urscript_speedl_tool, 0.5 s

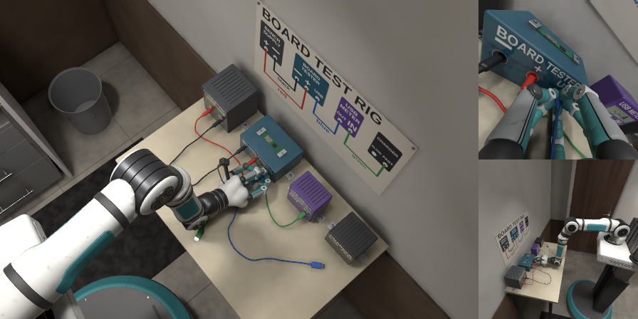R 62 1328 511, 79 28 55, 50 24 -83, 6, tips 0 -11 144, 10 -2 143, 3 11 143, -7 7 143, -9 -3 143. Base. Camera 1369, -1 92 39, 100 1 0

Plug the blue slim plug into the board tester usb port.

speedl(in_tool([-0.005, 0.005, -0.026, 0.00, 0.00, 0.00]), a=5)
rq_move(228)
set_thumb([0.000, 0.000, 0.000])
set_index([0.000, 0.000, 0.000])
set_middle([0.000, 0.000, 0.000])
set_ring([0.000, 0.000, 0.000])
set_little([0.000, 0.000, 0.000])
set_base([0.002, 0.000, -0.001])
